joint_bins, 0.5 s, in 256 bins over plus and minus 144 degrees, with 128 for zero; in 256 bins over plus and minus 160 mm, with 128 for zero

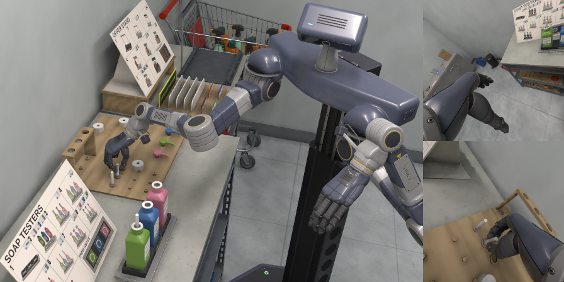R joints -7 76 106 86 -39 -61 -79, 497 -468 52, 0 0 -100, 94 -34 0, 7, tips 15 34 124, 24 55 125, 7 57 125, -10 41 66, -21 39 60. L joints 79 81 -30 116 87 -116 26, 349 351 381, 0 0 -100, -100 0 0, 96, tips 15 12 123, 21 -106 124, 4 -106 125, -13 -107 122, -28 -104 102. Torso joints 636. Base. Camera 1238 943 1286, -52 -63 -57, -80 60 6

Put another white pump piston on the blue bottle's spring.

128 128 128 128 128 128 128 0 129 135 126 127 126 128 127 125 127 128 128 126 129 128 126 128 128 128 128 128 128 128 255 128 128 128 128 128 128 128 128 128 128 128 128 128 128 128 128 128 128 128
